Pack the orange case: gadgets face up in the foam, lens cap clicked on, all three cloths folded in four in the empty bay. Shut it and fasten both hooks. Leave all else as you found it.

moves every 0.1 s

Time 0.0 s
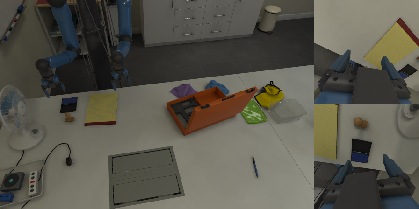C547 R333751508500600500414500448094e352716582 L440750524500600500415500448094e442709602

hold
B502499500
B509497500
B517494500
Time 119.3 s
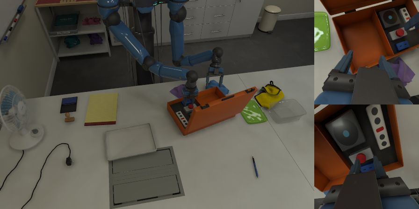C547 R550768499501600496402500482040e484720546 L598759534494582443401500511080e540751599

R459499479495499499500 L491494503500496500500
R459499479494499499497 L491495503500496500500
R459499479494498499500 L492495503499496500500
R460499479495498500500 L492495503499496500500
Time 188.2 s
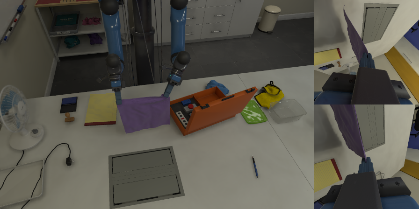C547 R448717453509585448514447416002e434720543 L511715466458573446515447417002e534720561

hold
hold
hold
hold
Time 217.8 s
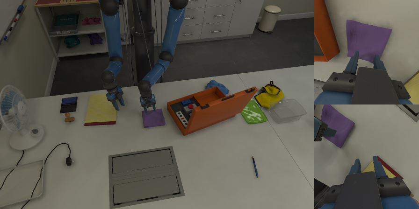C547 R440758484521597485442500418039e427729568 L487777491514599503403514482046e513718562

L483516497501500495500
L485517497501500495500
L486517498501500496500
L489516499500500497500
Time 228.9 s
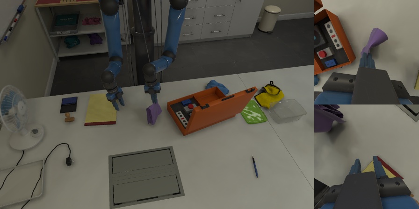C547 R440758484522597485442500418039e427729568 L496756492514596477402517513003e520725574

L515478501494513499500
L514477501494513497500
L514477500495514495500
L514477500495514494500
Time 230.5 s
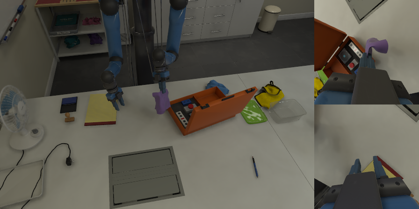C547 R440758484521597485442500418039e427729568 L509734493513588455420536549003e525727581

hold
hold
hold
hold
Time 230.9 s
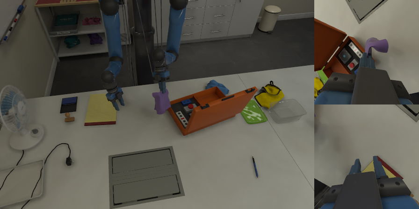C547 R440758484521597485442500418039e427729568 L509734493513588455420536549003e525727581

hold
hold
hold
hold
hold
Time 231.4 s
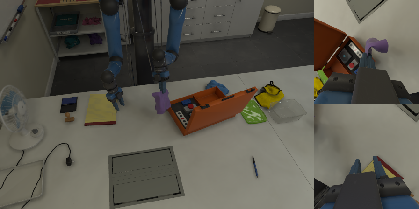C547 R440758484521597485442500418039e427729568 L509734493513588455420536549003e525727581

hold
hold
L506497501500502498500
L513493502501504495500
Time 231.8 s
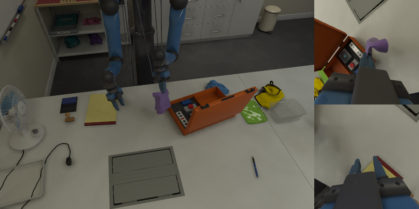C547 R440758484521597485442500418039e427729568 L510734493513588455421537549003e525727581

L520490504502505492500
L526488504502506490500
L529488505502507490500
L529490505502507491500
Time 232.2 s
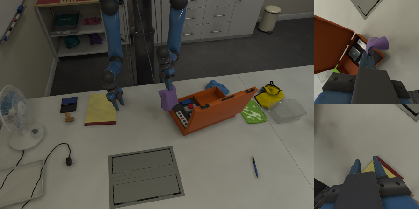C547 R440758484521597485442500418039e427729568 L520729495520587456432545558003e527727581

L530494506503505492500
L531497507503504493500
L531499507503505494500
L530499506503505495500
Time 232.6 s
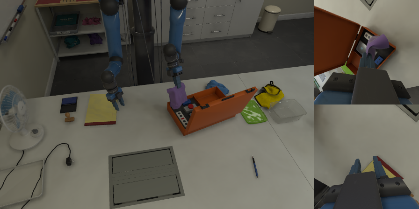C547 R440758484521597485442500418039e427729568 L534727497526587458442549565003e530728582

L530499506504504495500
L530499507504504495500
L530499507503505495500
L530499507503505495500
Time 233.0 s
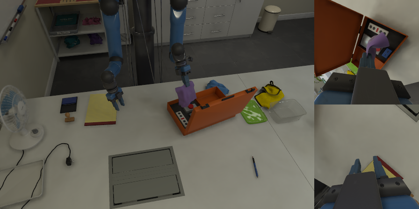C547 R440758484521597485442500418039e427729568 L546727500529587460449549571003e533728584

L530499507503504495500
L530499507503504495500
L530499507503504496500
L529500508503503497500
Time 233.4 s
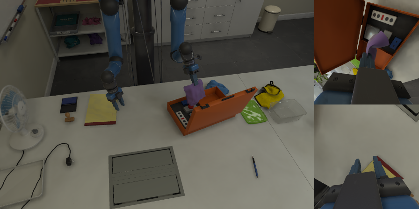C547 R440758484521597485442500418039e427729568 L561727503532587463458549577003e535729585

L529501509503502497500
L529502509502502498500
L529502510502502498500
L529502510503502498500
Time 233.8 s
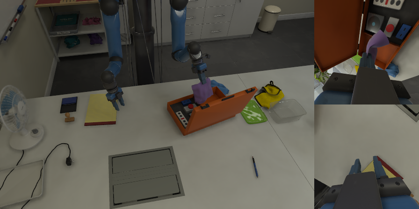C547 R440758484521597485442500418039e427729568 L574728508534587465462547580003e538729587

L529501509
L529501509502502499500
L529502510503502498500
L529502510503502498500
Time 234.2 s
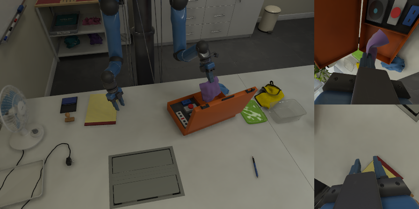C547 R440758484521597485442500418039e427729568 L587729512534588467466544583003e541728587

L526505508
L523509507501501499500
L516516506501501499500
L510523505
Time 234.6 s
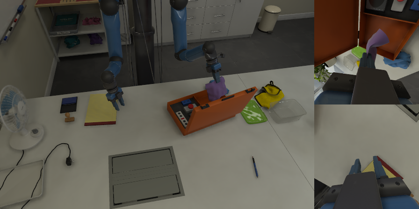C547 R440758484521597485442500418039e427729568 L597733515535588469468543584003e543729588

L506522503
L504515502
L501508502
L500502500
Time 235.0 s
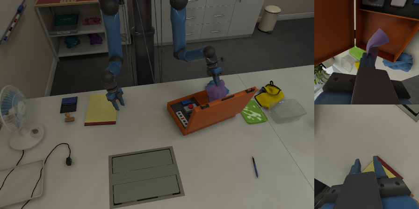C547 R440758484521597485442500418039e427729568 L599740516535588469468543584003e541729592

hold
hold
hold
hold
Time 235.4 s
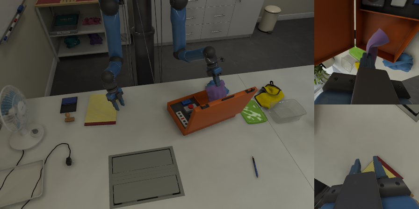C547 R440758484521597485442500418039e427729568 L599741516535588469468543584003e541729592

hold
hold
hold
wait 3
L502500496
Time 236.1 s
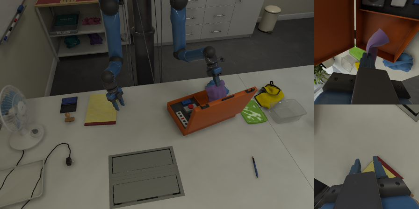C547 R440758484521597485442500418039e427729568 L599741516535588469468543584003e541729592

L504501491500500501500
L507501486500501502500
L509502483499501502500
L509502481499501502500
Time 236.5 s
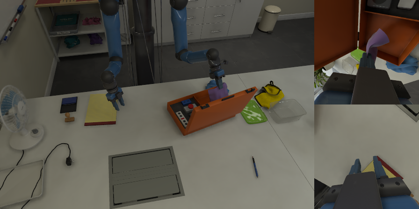C547 R440758484521597485442500418039e427729568 L603741509532589468467542584003e544728587

L509502481499501503500
L509502481498501503500
L509501481498501502500
L509501481499500502500
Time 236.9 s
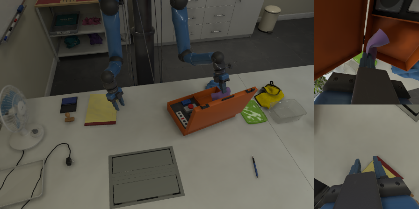C547 R440758484521597485442500418039e427729568 L607742500528590465466543584003e549726580

L509503482499500503500
L506507487499501503500
L504511493499501503500
L502516499500501503500
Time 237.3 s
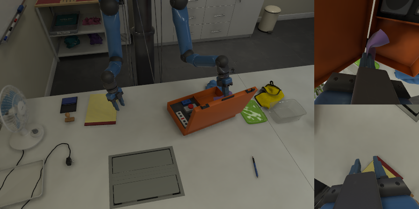C547 R440758484521597485442500418039e427729568 L609746495524590464465542584003e553724576

L499519504500501503500
L497519508501501502500
L496517510501500502500
L495515513501500503500
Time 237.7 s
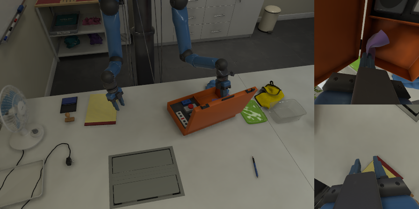C547 R440758484521597485442500418039e427729568 L608755499520592465464540584003e551725580

L494514516502500503500
L492513517503500502500
L492512517503501502500
L493512517502501502500
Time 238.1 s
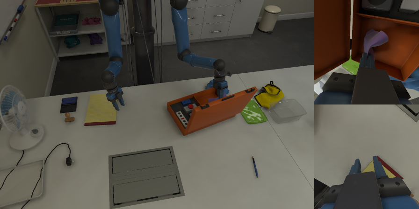C547 R440758484521597485442500418039e427729568 L605761506516594468463535586003e548727585

L493513516502500502500
L493514516503500502500
L493515516503500502500
L494515515503500502500
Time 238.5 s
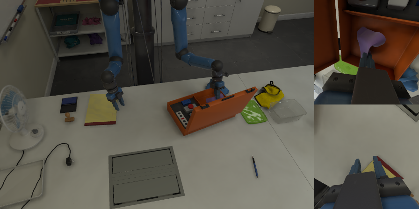C547 R440758484521597485442500418039e427729568 L602766513514595471462532587003e545729590

L494516515504500502500
L494516515504500502500
L493515515503500502500
L493516514503500502500
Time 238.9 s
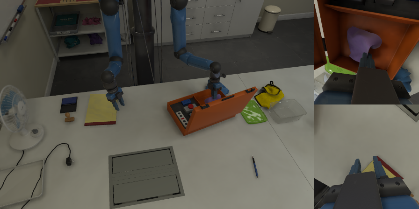C547 R440758484521597485442500418039e427729568 L599773519511597476461526588003e542729593

L494516513503500502500
L494517514504500502500
L494517513504500501500
L495517512504500501500
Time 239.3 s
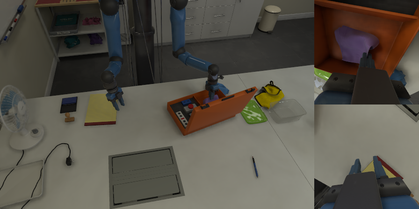C547 R440758484521597485442500418039e427729568 L596782526508598482460520590003e540730596

L495517511504501502500
L496515509504500502500
L498511506503500501500
L499505503
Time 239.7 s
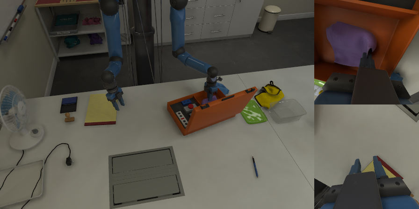C547 R440758484521597485442500418039e427729568 L595787529506599486460515591003e539730597

L499502502
hold
hold
L500503501501500501510
L499502501501500501506
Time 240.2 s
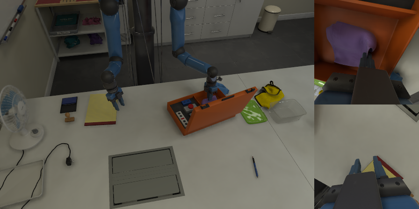C547 R440758484521597485442500418039e427729568 L595787529506599486460515591003e539730597

L499502501
hold
hold
hold
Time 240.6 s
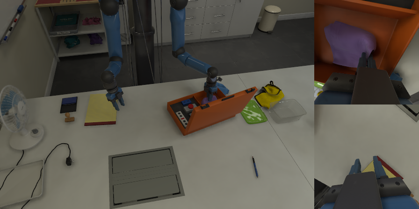C547 R440758484521597485442500418039e427729568 L595788529505599487460514591008e539730597

L500499500500500500508
L500499500
L500498500500500500516
hold
L500498500500500500519
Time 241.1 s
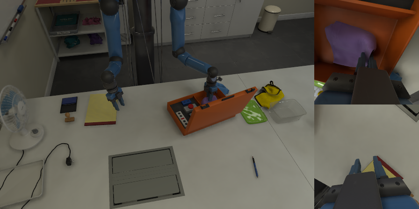C547 R440758484521597485442500418039e427729568 L595787529505599487460514591019e539730597

L500494500
L500489500
L500482501
L500475501500500500503
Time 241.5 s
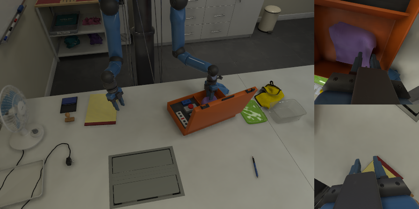C547 R440758484521597485442500418039e427729568 L595783529505599487460514591027e539730597

L500472501
L500471501
L500473503500497500500
L501475505499494500505
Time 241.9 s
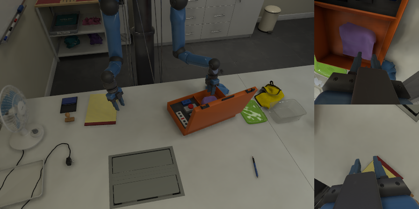C547 R440758484521597485442500418039e427729568 L595770530506599487459514590030e540730596

L503478508498491500500
L504480511496487501500
L505481513496485501500
L505481513496485500505
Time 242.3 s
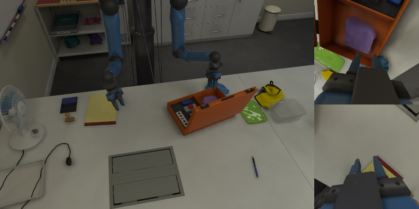C547 R440758484521597485442500418039e427729568 L596761535508598483443518580035e539730598

L505481512496485500500
L505483512496485501500
L504486510497488501500
L503490507498492500500
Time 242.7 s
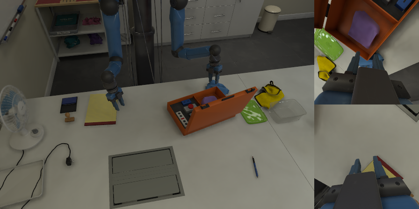C547 R440758484521597485442500418039e427729568 L598753540511597479427522565040e538730600

L501495504499496500500
L501498501
hold
hold
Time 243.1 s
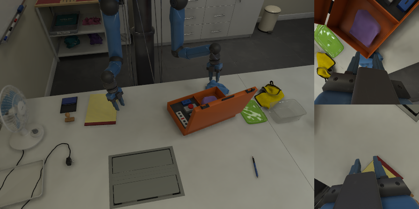C547 R440758484521597485442500418039e427729568 L599752541512597479425523562040e538730600

L506502499502503500500
L513503499503506500503
L520505498504509500500
L525507497505512500504
